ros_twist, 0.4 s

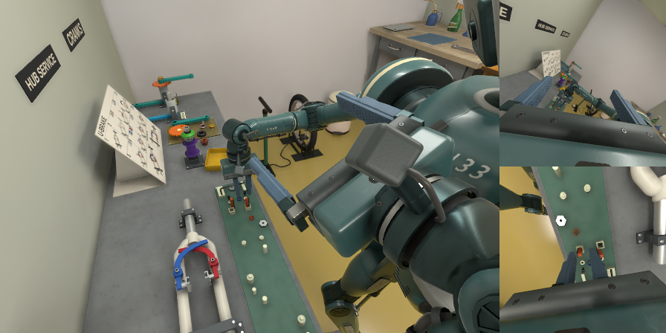R 418 -294 923, -2 12 -99, 98 21 0, 25. L 338 69 1358, 38 -92 -7, -85 -37 38, 110. Base. Camera 403 309 1518, -1 -77 -63, -100 6 -5

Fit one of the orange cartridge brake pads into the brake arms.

right_twist: {linear: {x: -0.017, y: -0.029, z: -0.025}, angular: {x: -0.25, y: -0.06, z: 0.08}}
right_gripper: {position: 0.025}
left_twist: {linear: {x: 0.000, y: 0.000, z: 0.000}, angular: {x: 0.00, y: 0.00, z: 0.00}}
left_gripper: {position: 0.110}
cmd_vel: {linear: {x: 0.000, y: 0.000}, angular: {z: 0.000}}
